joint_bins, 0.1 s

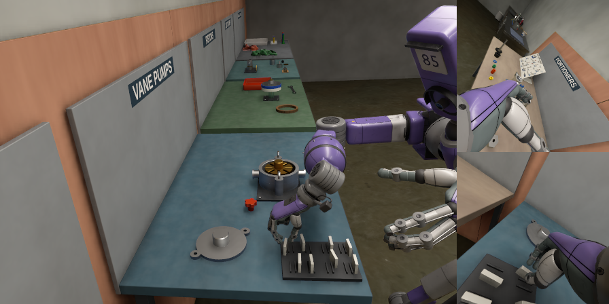R joints 117 8 -91 94 -131 90 -88, 544 80 59, -1 0 -100, 99 -10 -1, 14, tips 15 32 124, 24 61 126, 6 61 125, -10 40 66. L joints 114 110 -38 141 -112 80 -26, 400 406 397, 95 -20 -22, -14 -95 29, 96, tips 15 12 123, 21 -106 124, 4 -106 125, -13 -107 122. Torso joints 372. Base. Camera 572 873 698, 13 -90 -42, -99 -12 -6

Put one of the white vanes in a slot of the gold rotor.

127 128 127 128 127 128 128 14 128 130 128 128 126 128 128 126 128 128 128 128 128 128 128 128 128 128 128 255 128 128 128 128 128 128 128 128 128 128 128 128 128 128 128 128
